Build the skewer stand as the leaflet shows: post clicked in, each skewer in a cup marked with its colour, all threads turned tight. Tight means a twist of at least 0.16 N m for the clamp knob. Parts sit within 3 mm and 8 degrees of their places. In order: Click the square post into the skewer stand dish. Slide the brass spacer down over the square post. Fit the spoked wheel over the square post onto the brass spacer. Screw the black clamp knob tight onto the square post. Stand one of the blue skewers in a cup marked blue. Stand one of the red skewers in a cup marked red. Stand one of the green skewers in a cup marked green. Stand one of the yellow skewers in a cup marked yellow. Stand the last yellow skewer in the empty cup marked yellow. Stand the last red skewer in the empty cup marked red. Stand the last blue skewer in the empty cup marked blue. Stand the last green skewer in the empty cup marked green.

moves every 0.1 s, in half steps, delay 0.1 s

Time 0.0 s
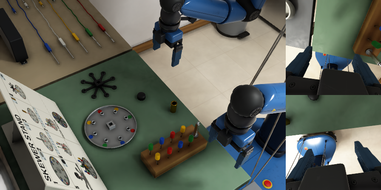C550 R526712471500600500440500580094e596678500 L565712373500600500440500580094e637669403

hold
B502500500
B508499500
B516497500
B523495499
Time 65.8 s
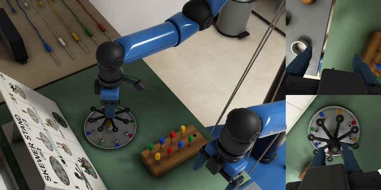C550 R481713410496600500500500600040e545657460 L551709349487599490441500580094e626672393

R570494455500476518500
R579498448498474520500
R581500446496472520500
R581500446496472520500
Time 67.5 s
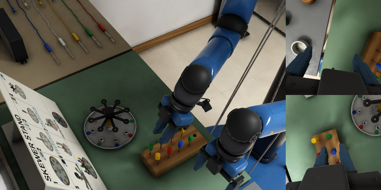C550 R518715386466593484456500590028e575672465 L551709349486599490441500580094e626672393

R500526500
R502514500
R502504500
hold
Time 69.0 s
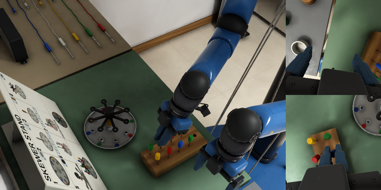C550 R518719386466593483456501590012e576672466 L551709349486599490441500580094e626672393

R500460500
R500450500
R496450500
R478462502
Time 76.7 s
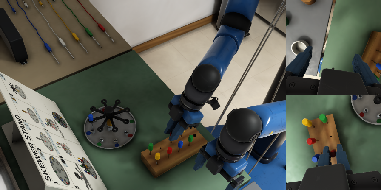C550 R526719391467593482453500588013e581675473 L551709349486599490441500580094e626672393

hold
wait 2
R500482500
R500464500
R500450500
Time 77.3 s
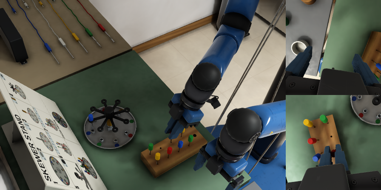C550 R526715391467593482453501588012e580675472 L551709349486599490441500580094e626672393

R498448504
R487460515
R474478527
R469488533500498500500
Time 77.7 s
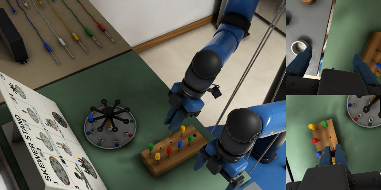C550 R525707393467593482453501588012e580675472 L551709349486599490441500580094e626672393

R464488538
R451484549
R440480560
R430478565502498500500
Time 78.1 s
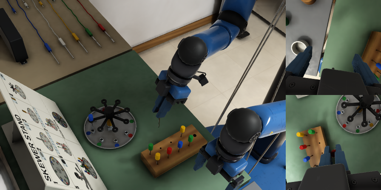C550 R515704403467593481452501588012e578675475 L551709349486599490441500580094e626672393

R422478564
R417476558
R415478551500498502500
R410478541
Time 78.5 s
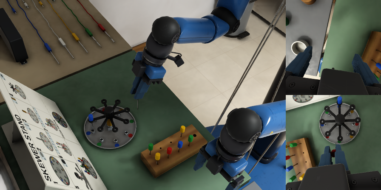C550 R495698417468593481450501587012e570674477 L551709349486599490441500580094e626672393

R409480535500498500500
R412488529
R422500524
R449516517500498502500
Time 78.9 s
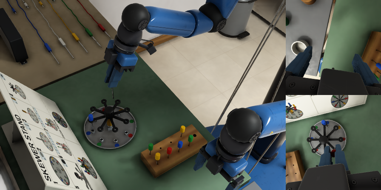C550 R478696423468593480449501586012e560671475 L551709349486599490441500580094e626672393

R477524508
R494516503
hold
hold
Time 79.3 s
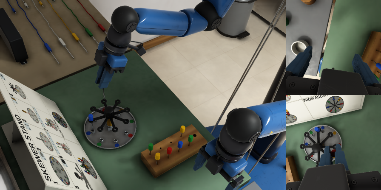C550 R472700425468593480449500586012e557669475 L551709349487599490441500580094e626672393

hold
R498508498
R496520498
R498528500
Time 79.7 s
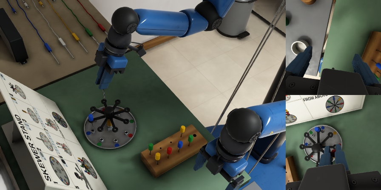C550 R472701425468593480449500586012e557669475 L551709349486599490441500580094e626672393

R500532502
R502544502
R502554500
R502550500
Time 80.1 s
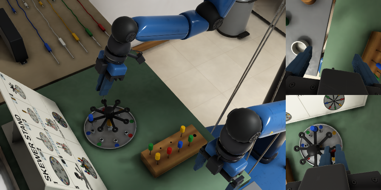C550 R472710425468593480449500586012e558670476 L551709349486599490441500580094e626672393

R502538500
R502526500
R500518500
R500510502
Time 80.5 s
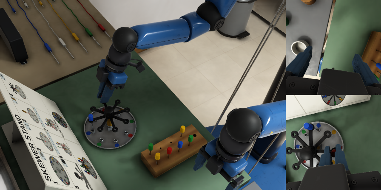C550 R472718425468593480449500586012e560671477 L551709349486599490441500580094e626672393

hold
hold
hold
R500500500502500500514
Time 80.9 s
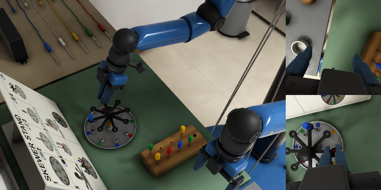C550 R472719425468593480449500586012e560671477 L551709349486599490441500580094e626672393

hold
hold
hold
hold
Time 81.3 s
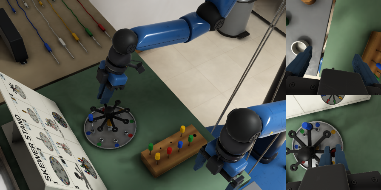C550 R472719425468593481449500586016e560671477 L551709349486599490441500580094e626672393

hold
hold
hold
R502482500
R504466498
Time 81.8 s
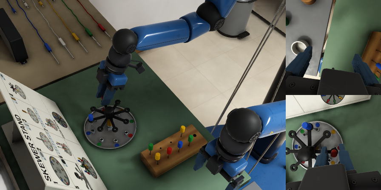C550 R472719425468593481449500586026e560671477 L551709349486599490441500580094e626672393

R517464488
R532472479
R538484476
R543494472
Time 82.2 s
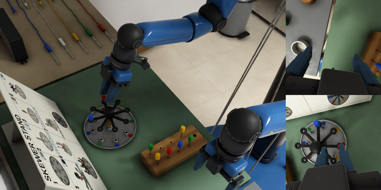C550 R477712422468593481449500586026e561671476 L551709349487599490441500580094e626672393

R554498460
R565498447
R574500436
R575498424
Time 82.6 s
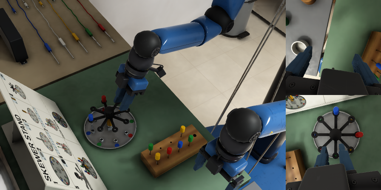C550 R490711412468593481449500586026e567673475 L551709349487599490441500580094e626672393

R568498415
R559498410
R547498409
R538498414
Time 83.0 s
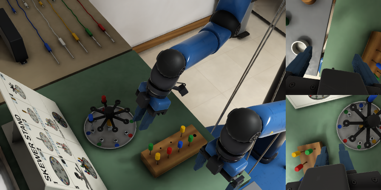C550 R504711393468593481449499586026e570672469 L551709349486599490441500580094e626672393

R528500433
R520502456
R510502481
hold
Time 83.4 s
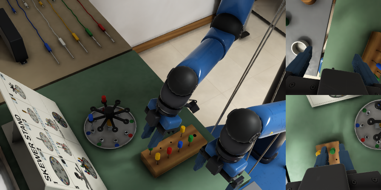C550 R510711380468593481449499586026e570668459 L551709349486599490441500580094e626672393

hold
hold
hold
hold
R498500500
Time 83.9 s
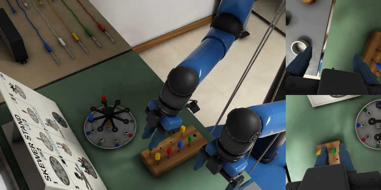C550 R510711380468593481449500586026e570668459 L551709349486599490441500580094e626672393

hold
hold
hold
R502516500
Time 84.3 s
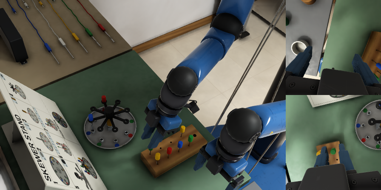C550 R510711380468593481449500586026e570668459 L551709349486599490441500580094e626672393

R502532500
R500534500
R500528500498500500500
R500516500
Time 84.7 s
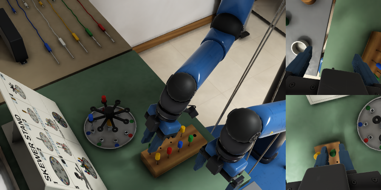C550 R510718380468593481449500586026e570668460 L551709349486599490441500580094e626672393

hold
hold
R500498500500500500474
hold
hold
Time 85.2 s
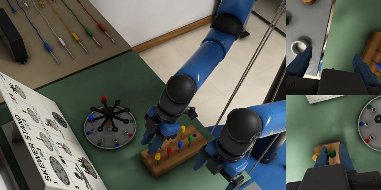C550 R510719380468593480449500586026e570668460 L551709349486599490441500580094e626672393

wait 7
R502500500
hold
hold
hold
R500482500
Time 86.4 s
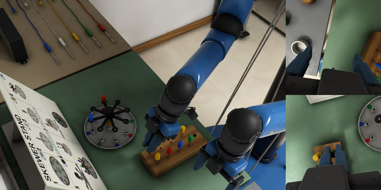C550 R510719380468593480449500586012e570668460 L551709349486599490441500580094e626672393

R500464500
R500450500
R498448500
R482460502
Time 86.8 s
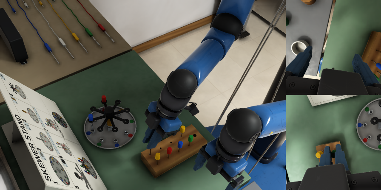C550 R510712380468593480449500586012e570668459 L551709349487599490441500580094e626672393

R464476504
R454486503
R448488503500498500500
R433484511
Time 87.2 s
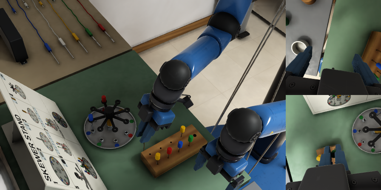C550 R503706380468593480449500586012e566666457 L551709349486599490441500580094e626672393

R418476520500498500500
R415474535500498500500
R418474546500496500500
R427478557
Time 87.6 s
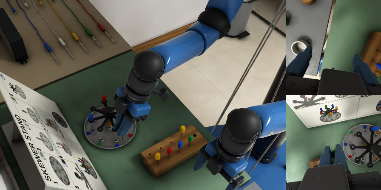C550 R484701386469593480447500585012e554660456 L551709349486599490441500580094e626672393

R439482558
R460496544500498502500
R478508526
R491508511
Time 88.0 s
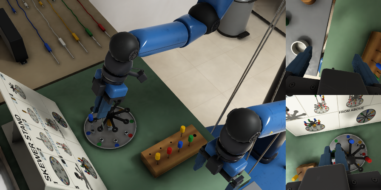C550 R473698396469593479445500584012e550660460 L551709349486599490441500580094e626672393

hold
hold
hold
R498508500
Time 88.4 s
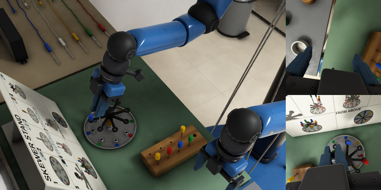C550 R472699397468593479445500584012e550660460 L551709349486599490441500580094e626672393

R496518500
R498528500
R500534500
R500546500
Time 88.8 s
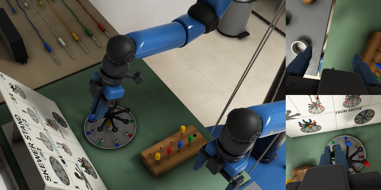C550 R471703397469593479445500584012e550660460 L551709349486599490441500580094e626672393

R500552500
R500548500
R500538500
R500528500
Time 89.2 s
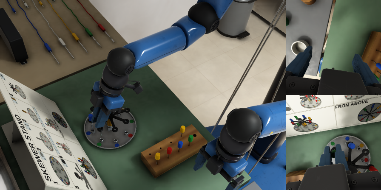C550 R471715397469593479445500584012e550661461 L551709349486599490441500580094e626672393

R502520500
R502510500
hold
hold
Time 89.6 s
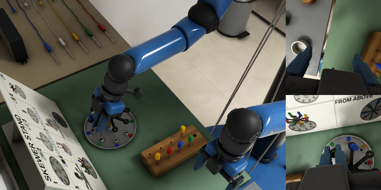C550 R471719397468593479445500584012e550661461 L551709349486599490441500580094e626672393

R500498500500500500514
hold
hold
hold
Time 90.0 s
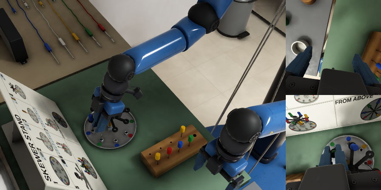C550 R471719397468593479445500584019e550661461 L551709349486599490441500580094e626672393

hold
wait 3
R500486502
R502470500
R515466492
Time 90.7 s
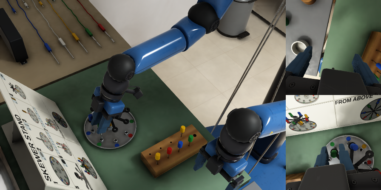C550 R471716397468593479445500584026e551661461 L551709349487599490441500580094e626672393

R532472483
R555482468
R576492454500498500500
R585496449
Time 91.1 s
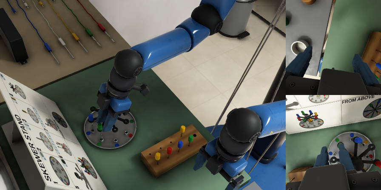C550 R478712393468593479445500584026e554662460 L551709349487599490441500580094e626672393

R587498449
R589498449
R587500449500498498500
R584498452
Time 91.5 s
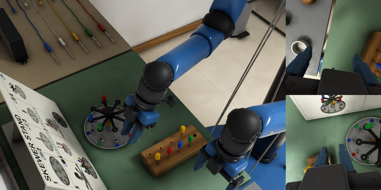C550 R497711382468593479444500583026e563665458 L551709349487599490441500580094e626672393

R574498456
R555500468
R536502480
R517502490
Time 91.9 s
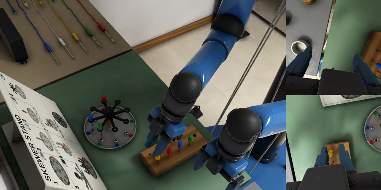C550 R513711373469593479444500583026e569666455 L551709349486599490441500580094e626672393

hold
hold
hold
hold
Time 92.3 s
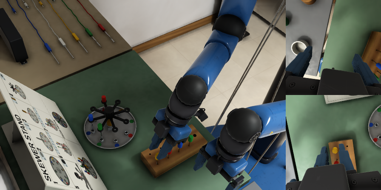C550 R515711372469593479444500583026e570666454 L551709349486599490441500580094e626672393

R500516500
R500532500
R500536502
R500530502
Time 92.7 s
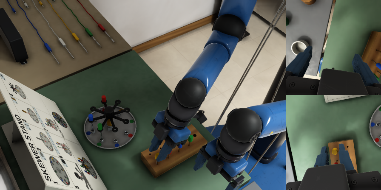C550 R515716372469593479444500583026e570666455 L551709349486599490441500580094e626672393

R500516502
R500504500
hold
R502500500500500500474
